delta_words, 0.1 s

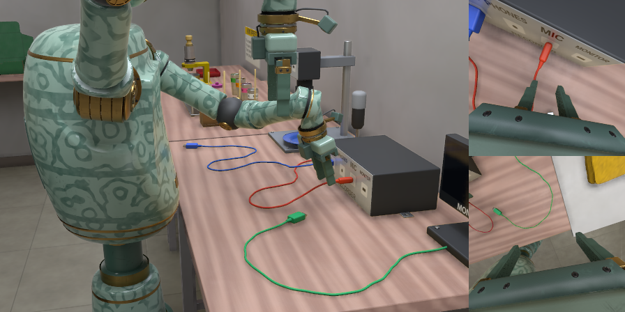R 73 222 956, 0 100 0, 7 0 -100, 110. L 224 508 1321, 28 95 11, 38 -1 -93, 37. Base. Camera 591, -1 32 95, 100 2 0

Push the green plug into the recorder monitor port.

R right 0 L left 33 down 12 near 32 ccw 6 open 3 B500500500
